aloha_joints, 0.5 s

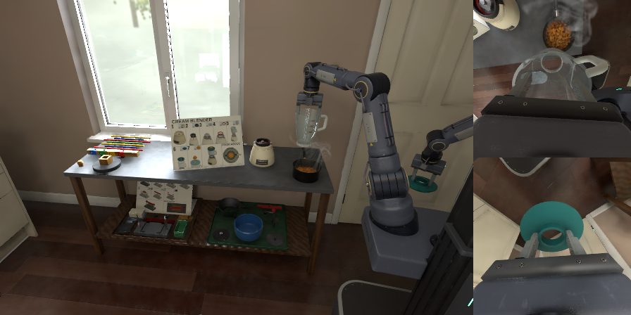R joints -34 31 10 123 -49 47 108, 342 -33 149, 23 -12 -97, 46 89 0, 55. L joints -3 18 -43 63 -4 91 137, 414 498 367, 0 0 -100, -9 -100 0, 80. Torso joints 431. Base. Camera -835 532 811, 85 21 -48, 24 -97 0
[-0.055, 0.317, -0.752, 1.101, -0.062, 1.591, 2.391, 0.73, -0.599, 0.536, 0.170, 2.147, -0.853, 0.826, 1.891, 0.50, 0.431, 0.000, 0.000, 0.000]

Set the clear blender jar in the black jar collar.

[-0.054, 0.317, -0.752, 1.098, -0.061, 1.594, 2.391, 0.76, -0.598, 0.536, 0.170, 2.147, -0.854, 0.825, 1.890, 0.41, 0.431, 0.005, -0.003, 0.001]
